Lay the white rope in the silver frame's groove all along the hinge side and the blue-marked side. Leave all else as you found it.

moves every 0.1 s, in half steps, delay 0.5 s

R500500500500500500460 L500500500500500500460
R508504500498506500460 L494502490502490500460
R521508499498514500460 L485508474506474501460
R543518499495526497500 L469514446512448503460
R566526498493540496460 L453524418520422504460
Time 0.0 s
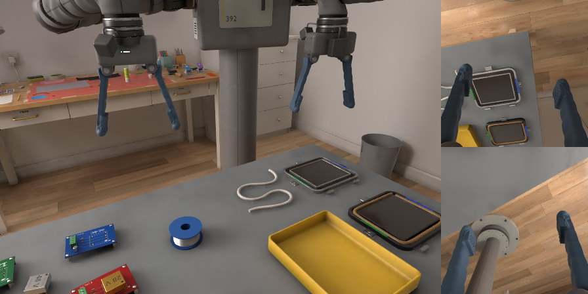C525 R460551379500600500401500485124e402496438 L560554415500600500599500515124e632483458

R582534498489552495460 L439528396523402507466
R593538496486558497471 L432532384524390512500
R595540497486560497500 L430532382521384517500
R597540499486562499500 L429534380518382520500e398566471
R597540497486562499500 L429534378513382523500
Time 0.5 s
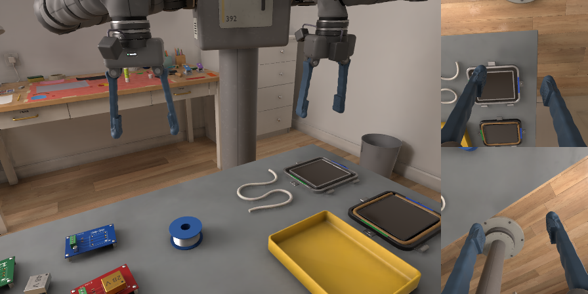C525 R464553378501600498400501494082e403496437 L557556410499600504594500533084e628484456

R599540497485562501500 L429536378510382527500
R597540497485560501500 L429534378504384528500
R597538499487560503500 L430534380500384529500
R584534498489552504500 L440530392497398524500
R566526498491542502500 L452524413494418519500
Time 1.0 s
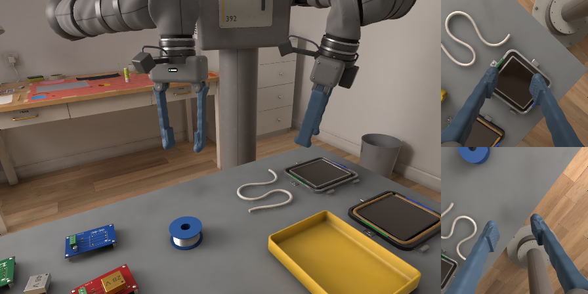C525 R483561378499599489406503535050e413499432 L543562386481597514544496590050e606494446

R541516499493526503500 L468514442493446513500
R520508500496514501500 L483506467
hold
L499500494496496501500
hold
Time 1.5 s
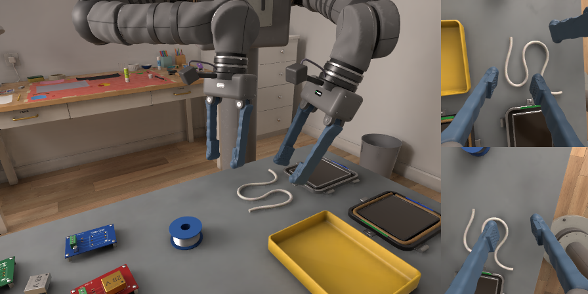C525 R502569377491598483428505570050e431502424 L529569363459591494468492594050e589504444

R500500500
hold
R500504498500500500472 L500502502500502500468
R506518499502498500500 L500516510498508500500
R511532498503496503500e518526502 L498532518498514500500
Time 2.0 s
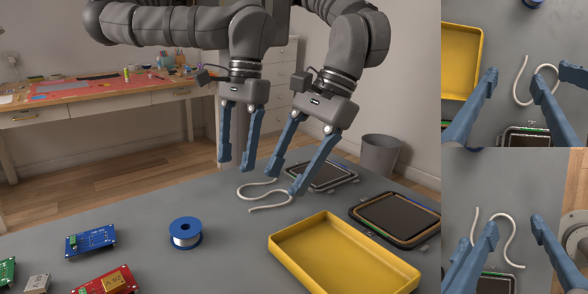C525 R506570377488598481435507576050e437502422 L526570358457589484452493588050e587508445

R511546496 L498546520498512500500
R507550495 L495550515498508500500
R503546495 L496546509
R500540498 L497542505
R502532498 L500532502
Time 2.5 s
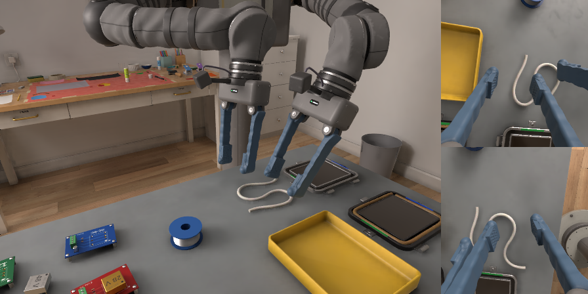C525 R506572377488598482435506575050e437502422 L526571358457589484454494589049e587508445

R502526500 L500526500
R502520500 L500520500
R500514500 L500514500
hold
L500510500
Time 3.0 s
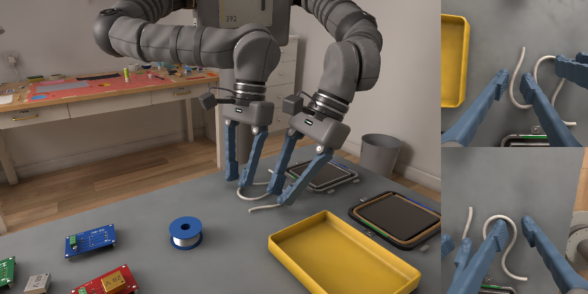C525 R508580376487598483434504575022e441508423 L525580361457589485458495591018e587513447

R500508500500500500478 L500510500500500500482
hold
R500510500
hold
hold
L498508502502500500500
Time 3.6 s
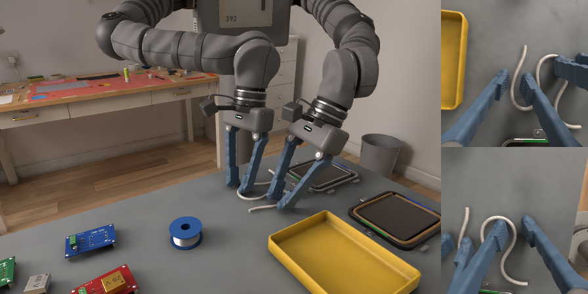C525 R508584376488598483433505574022e441510424 L525583361457589485458495591018e586514447

hold
hold
hold
hold
R502496500498498500500 L499494504502498500500
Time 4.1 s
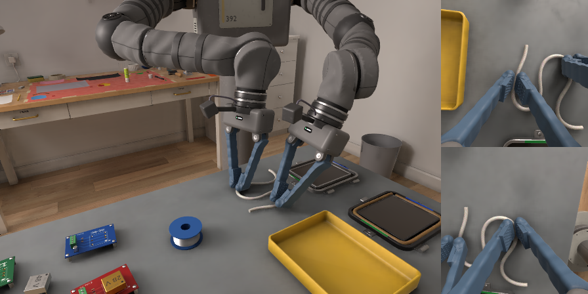C525 R508584377487598483433504574002e441511424 L525583360457589484458496591002e586515447

R505486503498492500500 L503482505502496498500
R514474511498476500500 L510466508505492497500
R526464522500458500500 L520456511507488495500e534490502
R549466540498422502500 L536464520512478494500
R571470557495390503500 L553474528516470493500
R587478571493374503500 L566486535516466491500
R596484573491376502500 L571494538516468491500
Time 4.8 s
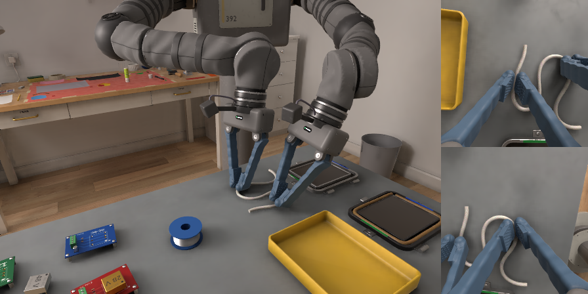C525 R508584377488598482432505573002e441510424 L525583361457589485457495590002e586514447

R604492568492394500500 L575502539514474493500
R609500563492412500500 L577510540511482496500
R612504560492426498500 L577514540509488498500
R609506555493436496500 L575514539506492499500
R596508546493452496500 L564514535504494499500
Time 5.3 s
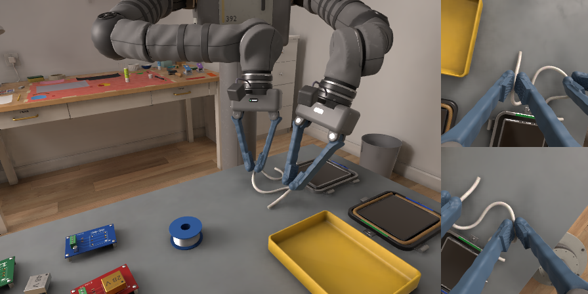C525 R519577385499597475403506525002e439510424 L533576365463592485443491582002e597513448

R580508534495470497500 L555514529
R568506525495484497500 L544514522502498500500
R557506519 L539514519
R548506515497496497500 L531512515e522514519
R539506511 L524510513
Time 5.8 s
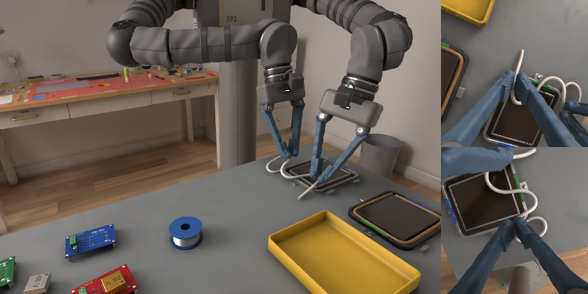C525 R541577398516595475408505462002e447515424 L549577373468594487432487572002e612515454

R525504508 L515506507
R512502503498500498500
hold
hold
hold
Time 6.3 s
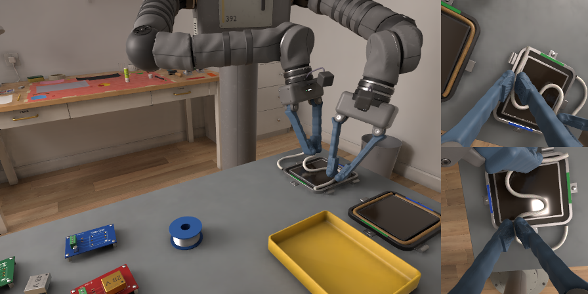C525 R555578404521594474414505449002e458518425 L559580378469594488431486571002e620517459

hold
hold
R500500500
hold
hold
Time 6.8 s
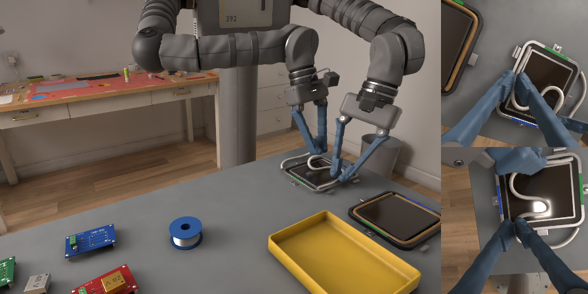C525 R558579405522594473415505448002e460519425 L561581379469594488431486571002e621518460

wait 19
R508496502503506497500 L500500500498506502500
R517490506506510493500 L500500502497514503500
R530484511507518487500 L500500502494524507500
R538478515508522483500 L500500500494532509500
R542476515508526481500 L500498500493536511500
R544476514509526479500 L500498500493538511500
R540478513506524481500 L500498502493534511500
R533482509504520482500 L500498502494528509500
R519488506
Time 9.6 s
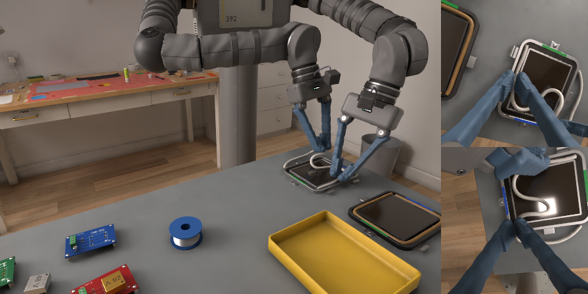C525 R561577406525593474412511454002e461519425 L560581379465593489438486577002e622518460

R510494502501506494500
hold
hold
hold
hold
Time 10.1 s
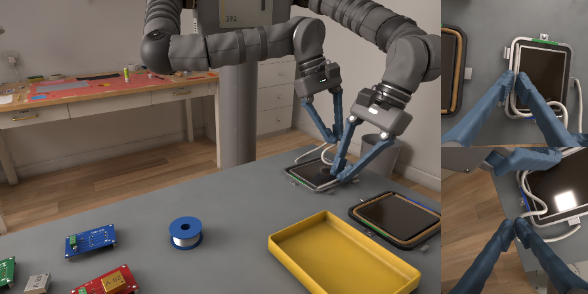C525 R569573408532591474408523469002e465520426 L560581379457590494457486589002e622517460

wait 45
R502496500502514498500
R502492498505528495500
R506488499506546491500
R507486497507558487500
R509484498505566485500
R507482495505568485500
R507484497503562486500
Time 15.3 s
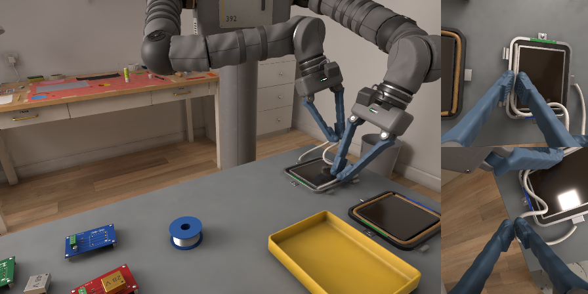C525 R570572409533591474407526474002e465521426 L560581379456590494460487591002e622517460

R506486499503552488500
R504492499
R502496498499516496500
hold
R500500500500502500500
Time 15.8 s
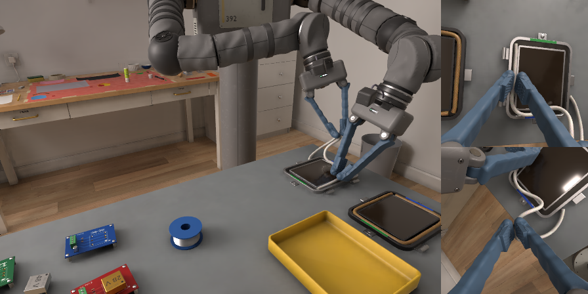C525 R571569408529589466407535512002e470521427 L560581379456590494460487591002e622517460

hold
hold
hold
hold
hold
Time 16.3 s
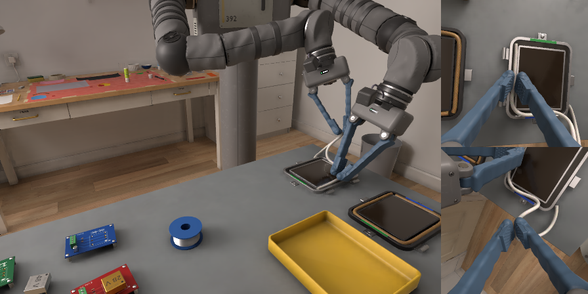C525 R572568408525588460414539533002e473522428 L560581379456590494460487591002e622517460

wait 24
L500500500500500500512
hold
hold
hold
hold
hold
L500498500
L500494500
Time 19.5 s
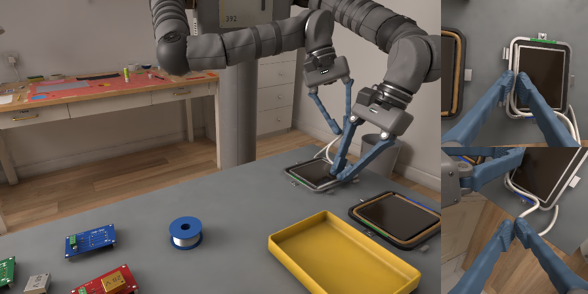C525 R572568408524588460414539534002e474521428 L560581379456590494460487591009e622517460

L500490500
L500484500
L500480500502500500486
L503482505506494501500
L511490513512482501500
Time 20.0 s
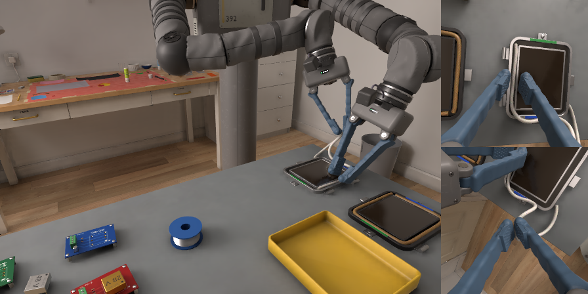C525 R572568408524588460414539534002e474521428 L560581379456590494460487591014e622517460

L518496520518472502500
L523500526524466503500
L523502526525464506500
L523502526525462508500
L518506522519470506500
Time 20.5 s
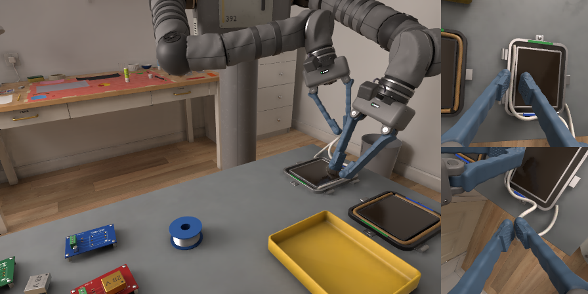C525 R572568408524588460414539534002e474521428 L560578379456590495460486591014e622515460

L513512513511480505500
L505516505
L502514500
L502510498
L506506499
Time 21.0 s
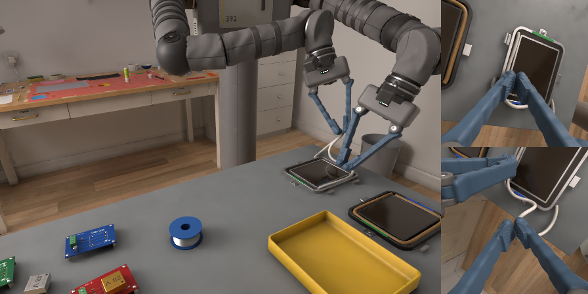C525 R572568408525588460414539534002e474521428 L565577384455589498441472576000e626516463

L509504498
L511502498
L509502498
L507504497
L504506499
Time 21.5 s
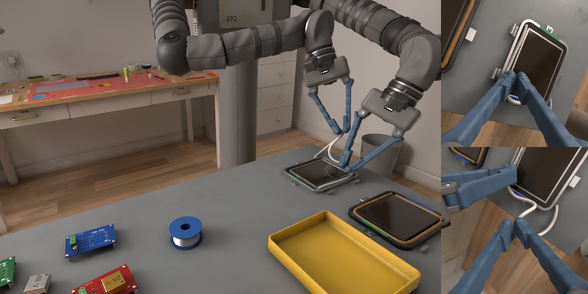C525 R572568408524588460414539534002e474521428 L566580386453588498435467569000e627518465

L502508498
L502510498
hold
hold
hold
